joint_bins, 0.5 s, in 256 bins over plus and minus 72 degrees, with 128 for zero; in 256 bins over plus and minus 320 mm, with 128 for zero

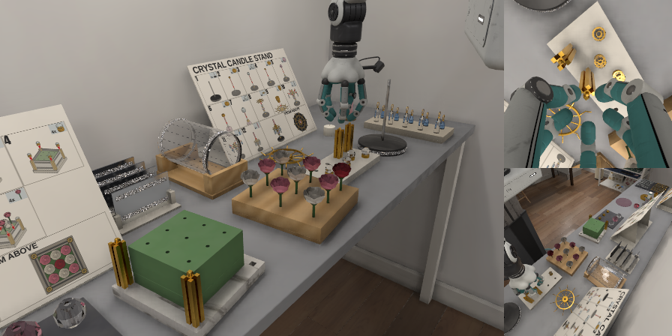R joints 46 49 108 0 23 -118, 400 -349 141, 0 0 -100, 30 95 0, 36, tips 0 -26 146, 25 -8 146, 15 21 146, -15 21 147, -25 -9 147. Torso joints 880. Base. Camera 214 624 431, 38 -83 -41, -91 -40 -3

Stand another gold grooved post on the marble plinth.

128 137 124 128 123 128 57 128 128 128 128 128 128 128 128 128 128 128 128 128 128 128 128 128 128 128
